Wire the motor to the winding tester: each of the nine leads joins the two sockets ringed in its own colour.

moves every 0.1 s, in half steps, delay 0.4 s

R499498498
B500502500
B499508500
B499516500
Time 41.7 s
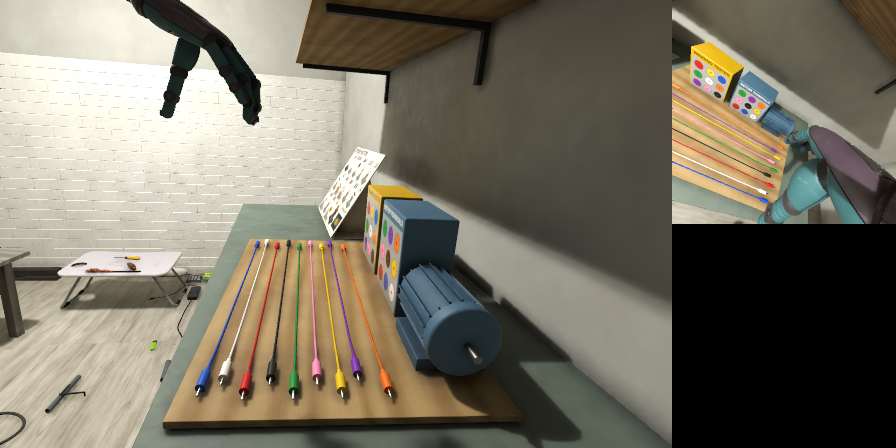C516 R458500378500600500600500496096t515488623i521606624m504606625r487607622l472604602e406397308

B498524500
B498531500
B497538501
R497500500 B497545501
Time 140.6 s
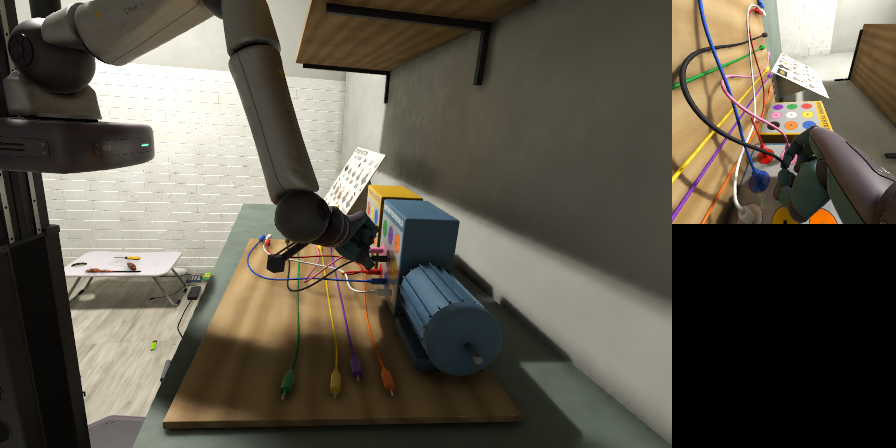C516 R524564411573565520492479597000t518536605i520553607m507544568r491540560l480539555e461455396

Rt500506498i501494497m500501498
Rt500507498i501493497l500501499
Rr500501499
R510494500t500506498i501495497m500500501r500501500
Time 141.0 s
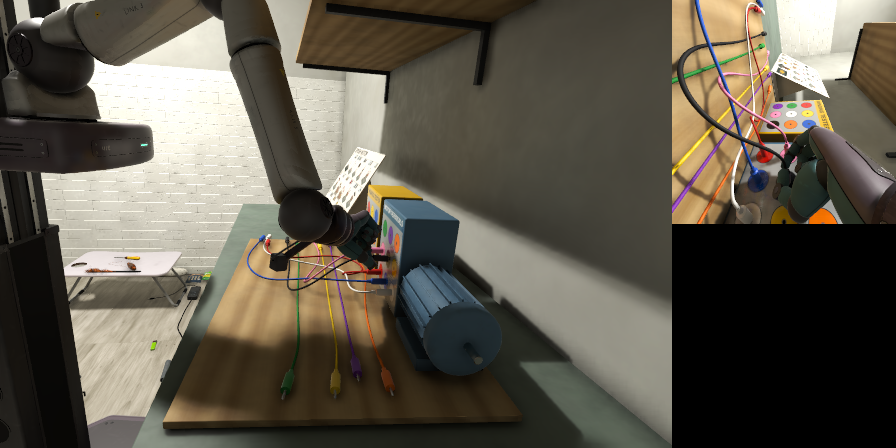C516 R525564411573565520492479597000t519537605i519553607m507544564r490541558l479541552e461455396

R504496499500500500500t499501500i500501499m500500502r500500503l500500502
R499498498t499495503i499509501m500500506r500498508l501497505
R497496500t499493502i499511501m500499506r500499506l501498505
R496494501t498492502i498511501r500499503l500499503
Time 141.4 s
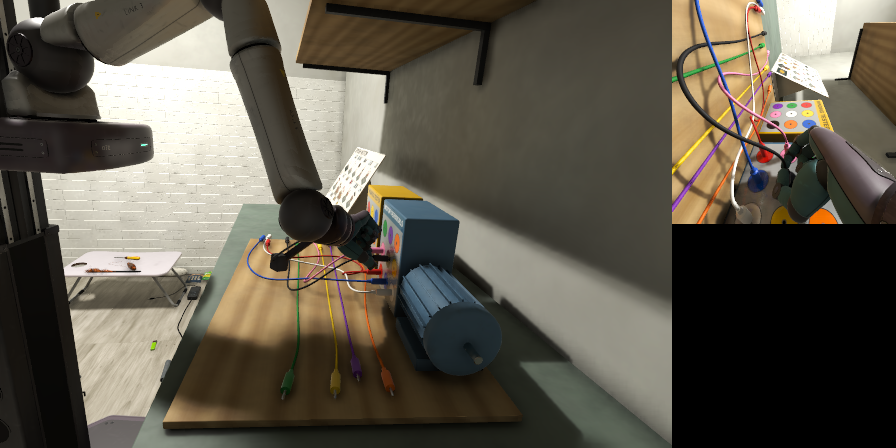C516 R525564412573565520492479597000t519537605i519553607m507545563r490542556l478542551e461455396

R494490499t498493501i499506500m499500505r500500502l500500502
R484480491t499497501i500501500m499499505r500500502l500500502
R468468478t500501500i500499500
R459464458500514500500m500500502r500500502l500500502
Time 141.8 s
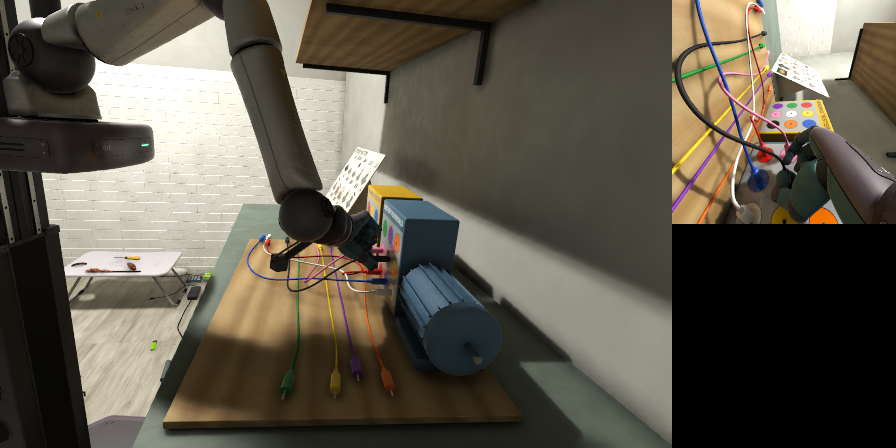C516 R525564411573565520492479597009t518530606i518564608m507544569r490541563l479540556e461455396

R458474436497534500500
R466488424493552500500r500499501
R475500422491560501500
R481506428491562501500
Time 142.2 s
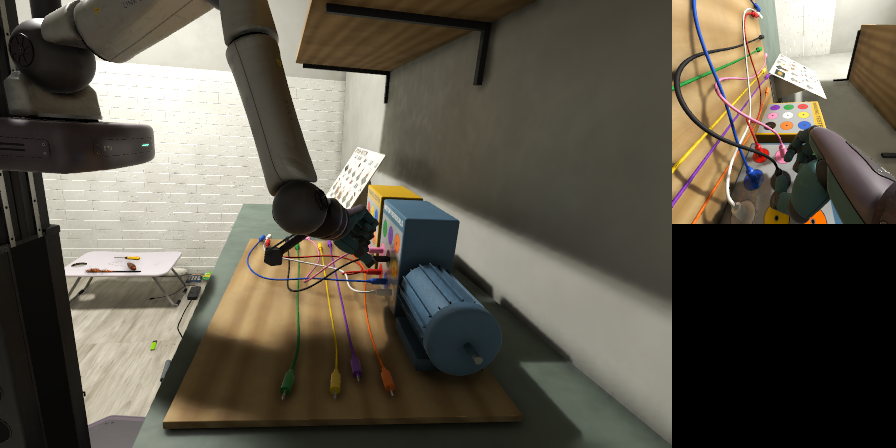C516 R521560408573565519493479598010t517529607i518564608m506543574r490541565l478539558e459450395

R486508434492562503500
R487508439491564504500
R489510442492564506500
R490514444492564506500
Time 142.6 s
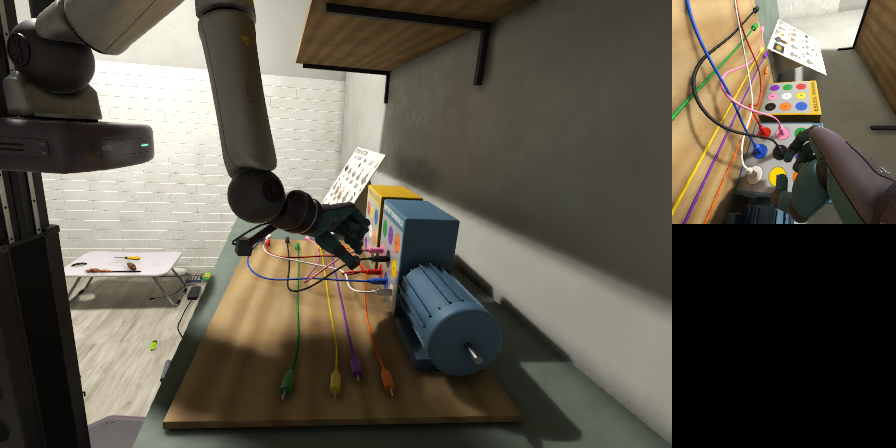C516 R516559392574566487531484594009t517530606i518564608m506544574r490540566l478539559e455443391

R493514444492562506500
R493514444493562507500
R494516443495562506500
R495518440495564506500
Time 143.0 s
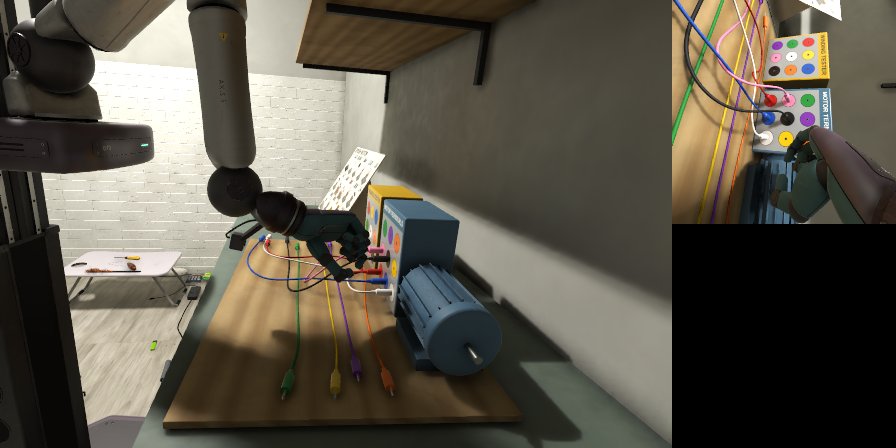C516 R514561382563567461561489578009t517530606i518564608m506544574r490540566l478539559e454441393

R497522436495564506500
R498530431496562508500
R501540424496560508500
R502546430497548507500e525554522
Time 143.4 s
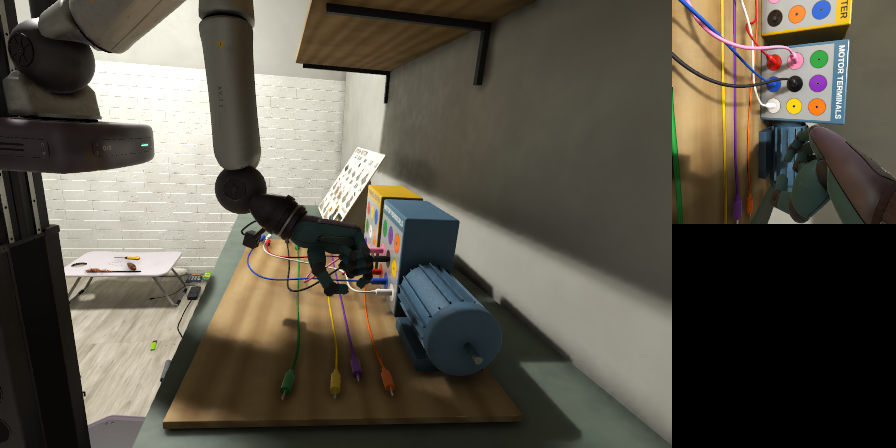C516 R512564369537567436589495546009t517530606i518564608m506544574r490540566l478539559e457442400

R506546449500530503500
R507534471
hold
hold
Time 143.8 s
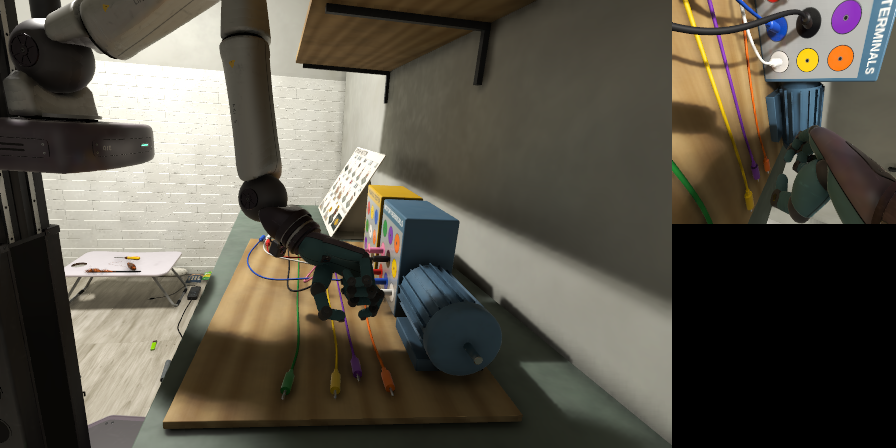C516 R511572356510567427599500514009t517530606i518564608m506544574r490540566l478539559e461449407

hold
hold
hold
R499500498
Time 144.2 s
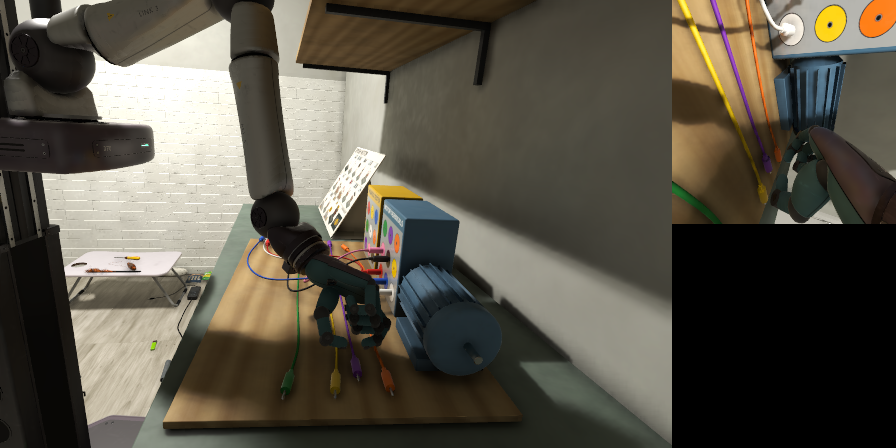C516 R512575353508567427599500511009t517530606i518564608m506544574r490540566l478539559e462454406

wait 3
R500518503498502501500
R500534503498504501500
R500540503498504501500
R500530500499504498500
R497520500
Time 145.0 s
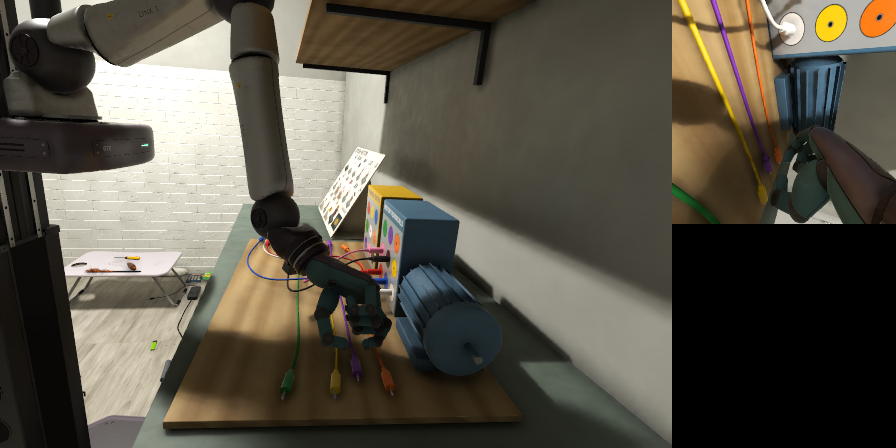C516 R512576353508567426599500510009t517530606i518564608m506544574r490540566l478539559e463455406

R498512501
hold
hold
Rt501500500
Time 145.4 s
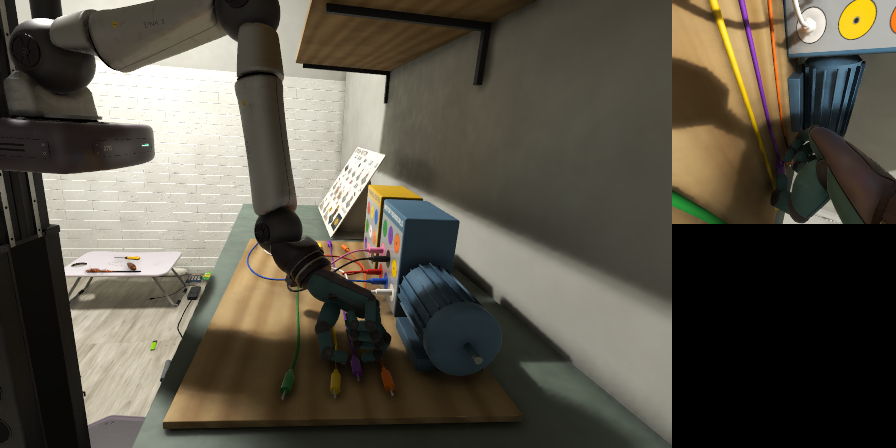C516 R512582354506567426600500508009t517530606i518564608m506544574r490540566l478539559e465461407

R499500498
hold
hold
Rt502500500
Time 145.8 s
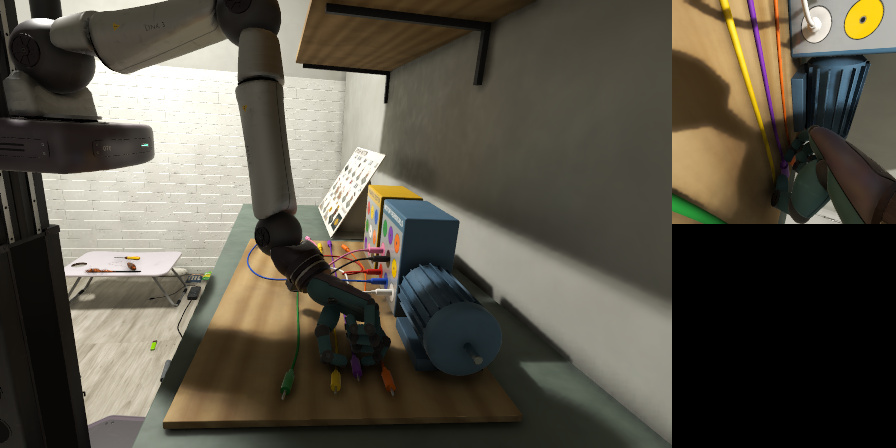C516 R512583354506567426600500508009t517530606i518564608m506544574r490540566l478539559e465462407

Rt501505500i501495500
hold
hold
Ri500495500
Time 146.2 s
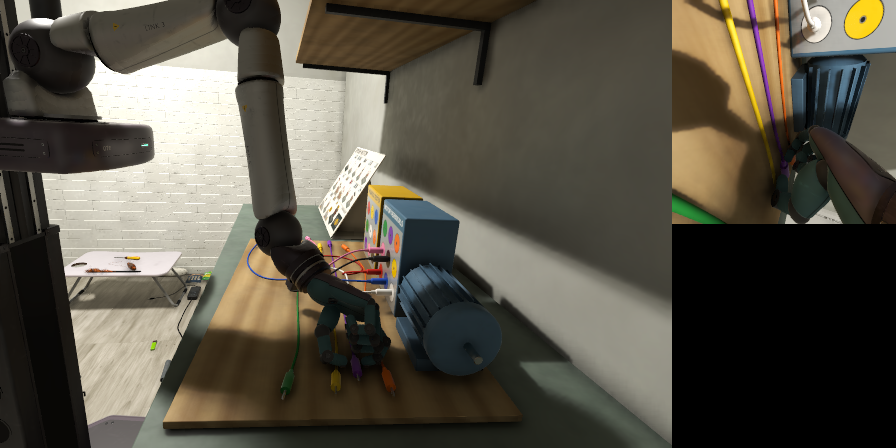C516 R512583354506567426600500508009t517530606i518564608m506544574r490540566l478539559e465462407

Ri500495500
Rt500498500i500495500
Rt501503498i501495498
Rt502516491i503484490m500500498r500500498l501500498
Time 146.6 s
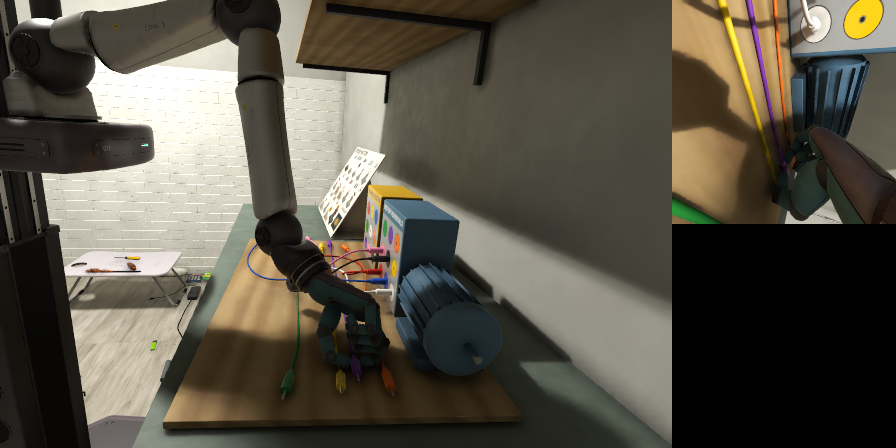C516 R512583354506567426600500508003t517534606i518560608m506544574r490540566l478539559e465462407

Rt504527482i506476481m500500497r500500497
Rt505529479i506474478m500500497l501500497
Ri506473477m500500497r500500497
Rt505529478m500500497r500500497l500500498
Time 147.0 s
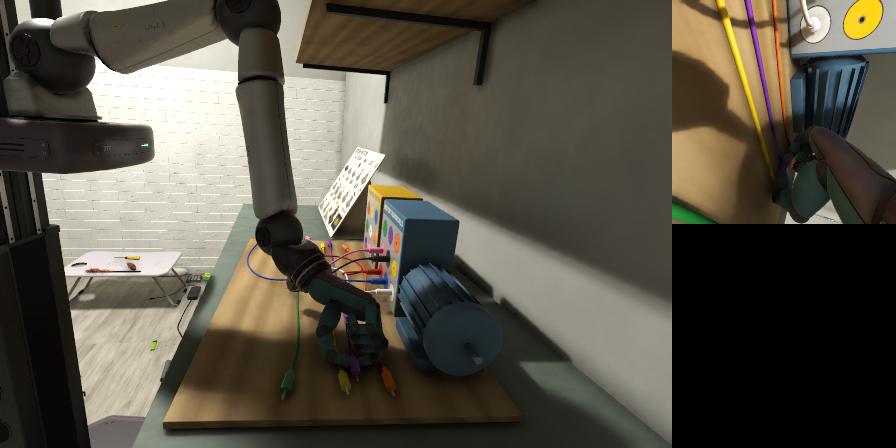C516 R513583354506567426600500508001t517535606i519557608m506544573r490540565l479539558e465462407

Rm500500497r500500497l500500498
Ri507472476m500500497r500500497l500501498
R497498500
R497494500t506529477i507471476m500500497r500501497l500501498
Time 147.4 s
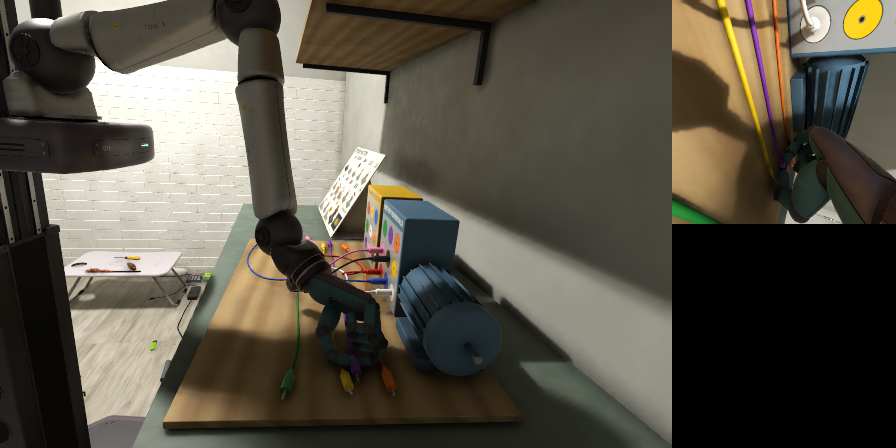C516 R512583354506567426600500508000t517536606i519558608m506544570r490540562l479539556e465462407

R496476501
R492448503t505526481i506473479m500500497r500501498l500501498
R489422515500488500500t504523484i505476482m500500497r500501497l500501498
R486408532500468497500t503519488i504479486
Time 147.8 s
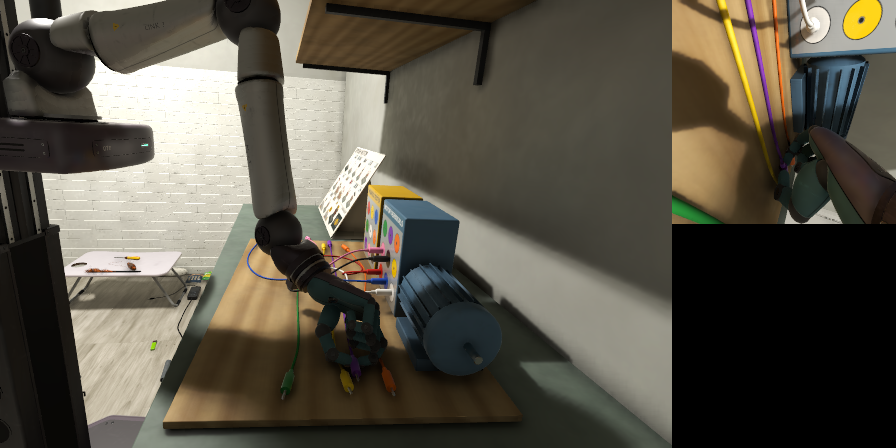C516 R512582354506567426600500508000t517536606i518558609m506544566r490540558l479541553e465461407

R484410547502448496500t503515491i503483490m500501498r499501498l500501498e458408461
R486424556502438496500t503518489i504480487r499502499e455422446
R487442562504436495500t504522486i505478484r499502500
R490456566504436495500t504525482i505476481
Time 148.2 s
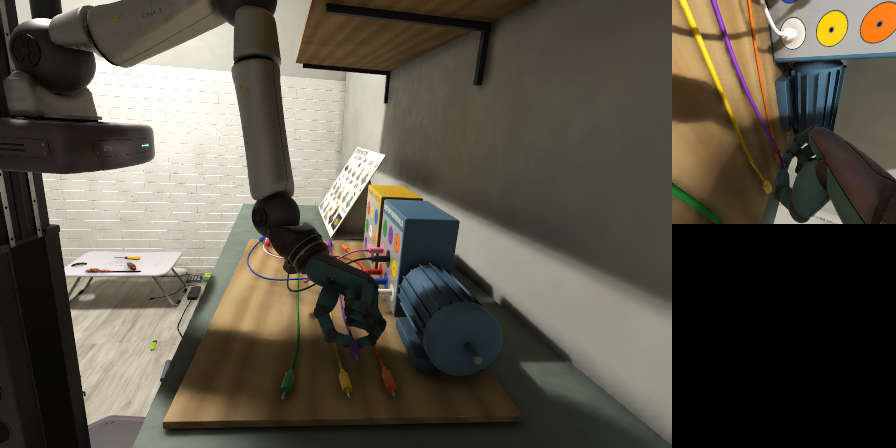C516 R511569358515567427598499519000t517536607i519557609m506544563r491541556l478542551e461450407

R491464565505436494500t505527479i506474478m500500501l500500501
R492468566505434497500t506530477i507473476
R492474566505434497500t506530476i507472474
R495476567505434497500
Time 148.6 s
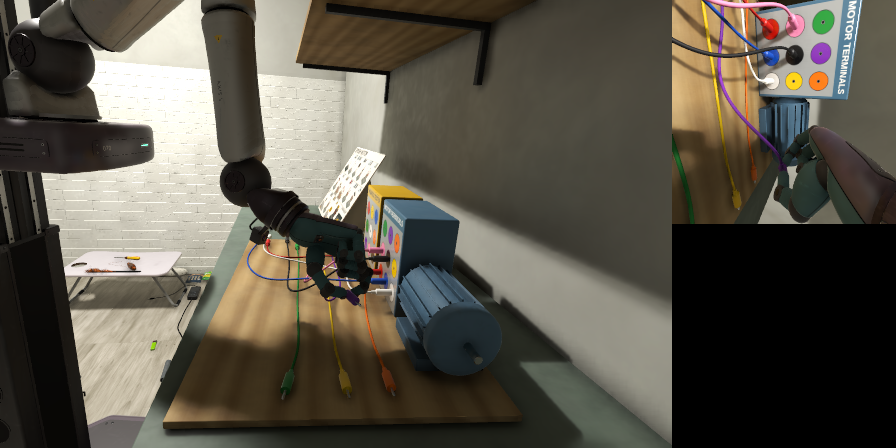C516 R510559369543567439584496555000t516535607i518557609m506545562r490543555l478542550e454438399

R497480566508434497500
R499482569508434497500
R501486572506434498500
R506486579506434498500
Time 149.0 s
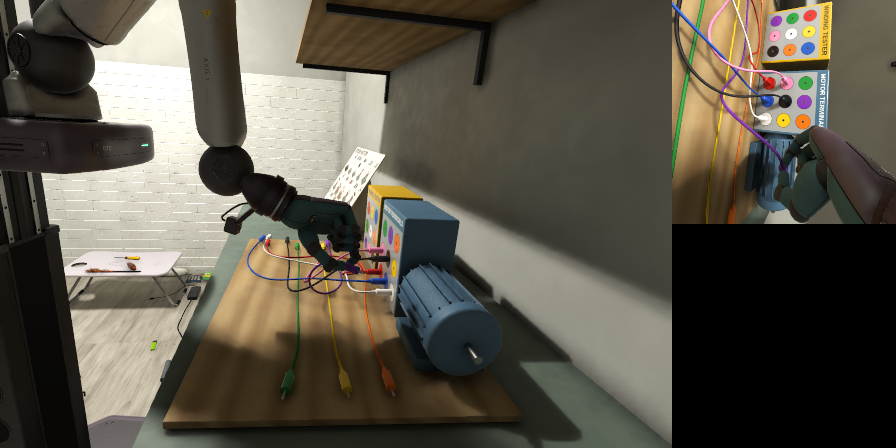C516 R510554380562567459560493580000t516536607i519557610m506545563r490543556l478542551e449434393

R519490584507436500500
R537494591506440501500
R549500581506454501500
R550506555503472500500t506528477i507472475
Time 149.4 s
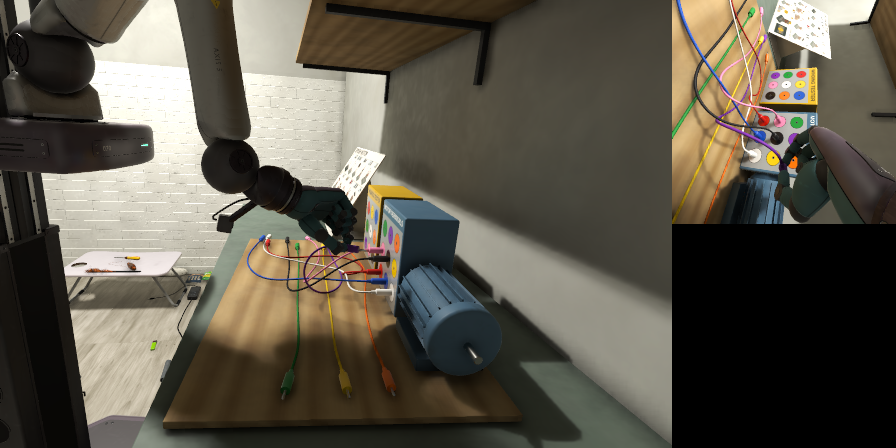C516 R511551396574567493519489598000t516536607i519558610m506545563r490543556l478542551e449434390

R538506527t505525481i506474479m500500499
R520502508t504521485i505477483m500501498r500501499l500500499
Rt504517489i504481487
Rt503515490i503483488
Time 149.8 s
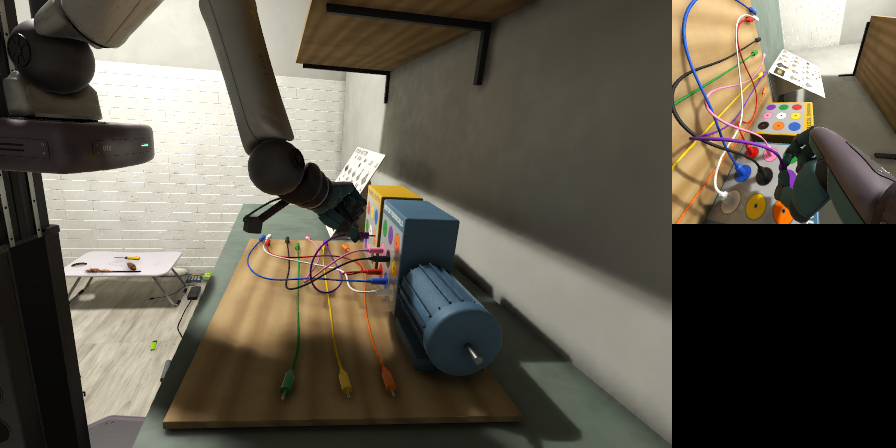C516 R519551409573567513495486599000t516536607i519558610m506545563r490543556l478542551e453438394

Rm500500501l501500500
hold
hold
hold
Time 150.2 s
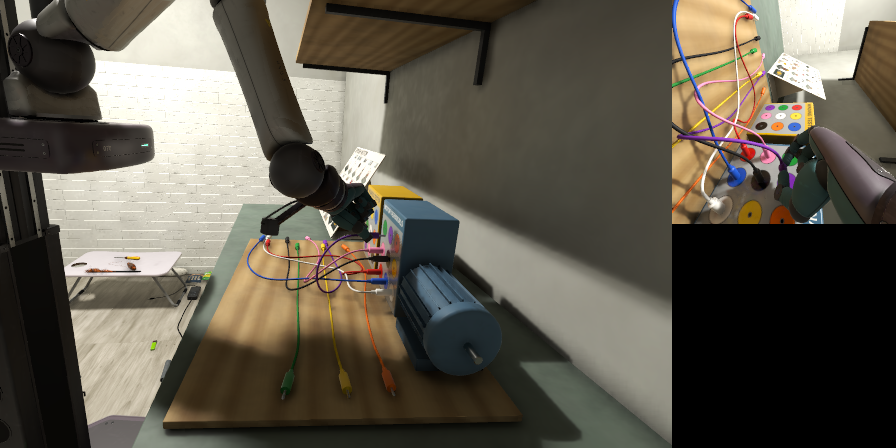C516 R522552410573567514493486599001t517536607i519557610m506546561r490544555l477542550e454440395

R503498500i502484489m500499501r500499501l500499501
R507496503500498500500
R509496503
R508498501
R507498500
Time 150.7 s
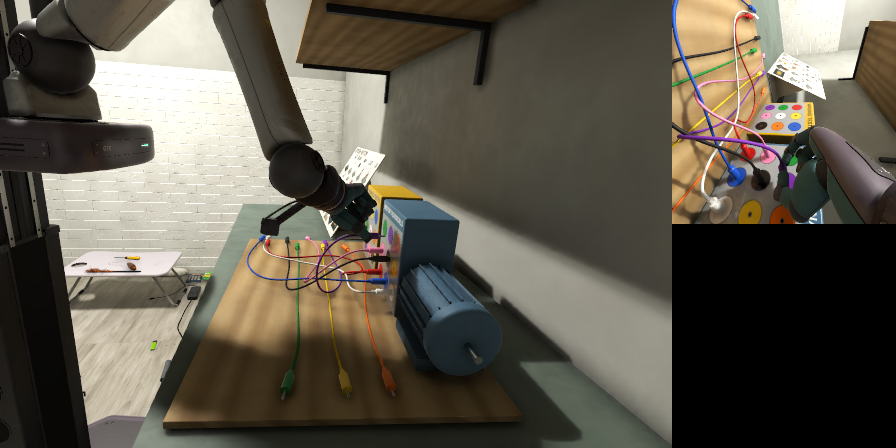C516 R522552410573567514493486599001t517536607i520557609m506546562r490544555l478542550e454440395

R507500500
R510498500
R510498500
R507498500
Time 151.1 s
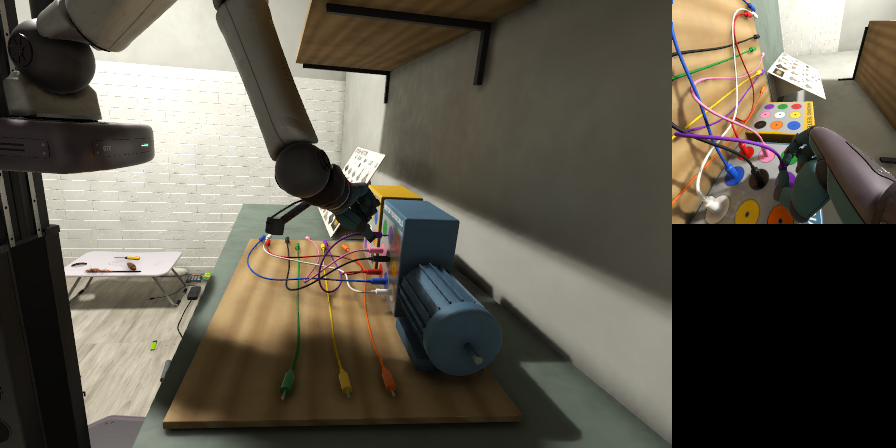C516 R524551411573567515492486599000t517536607i519557609m506545563r490543556l478541551e455441395

hold
hold
Rt503519489i503481487
R500498500
